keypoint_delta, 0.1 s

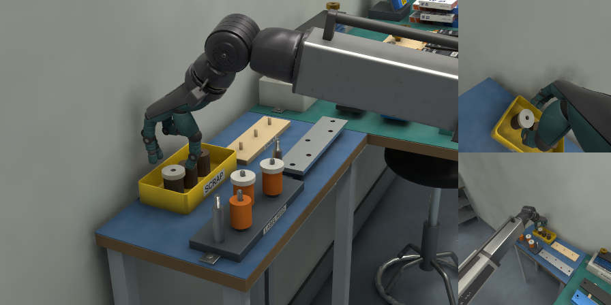R -109 501 970, 0 100 0, -88 0 48, 50, tips 14 15 122, 23 80 123, 6 80 123, -9 32 78, -18 32 70. Base. Camera 575, -2 45 89, 100 4 0

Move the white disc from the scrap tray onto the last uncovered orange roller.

R501502500503501497495500502t500500500i500501500r500500499l501500500
